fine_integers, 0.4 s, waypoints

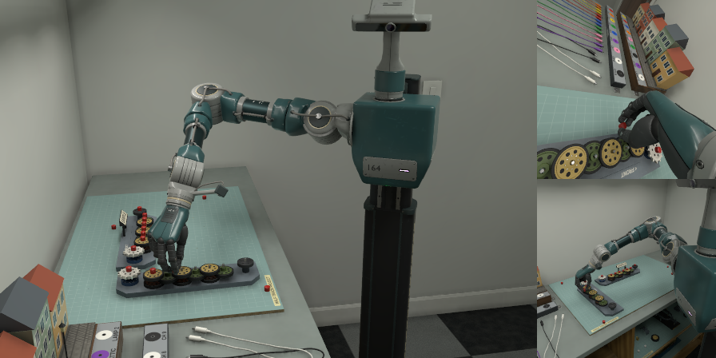R 455 -417 88, 0 0 -100, 100 -2 0, 7, tips 15 35 124, 24 57 126, 7 57 125, -10 41 61, -21 39 56. Base. Camera 1489 213 702, -89 -34 -32, -35 94 -1
45464,-41680,8763,22414,21989,-45,729,1483,3479,12438,2393,5667,12597,653,5749,12493,-954,4069,6146,-2133,3949,5615,0,0,0

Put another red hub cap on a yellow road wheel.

43010,-45381,8363,20130,24103,-55,0,1495,3942,12315,2378,5382,12569,575,5529,12495,-962,4034,6201,-2112,3947,5675,-32,-8,-5
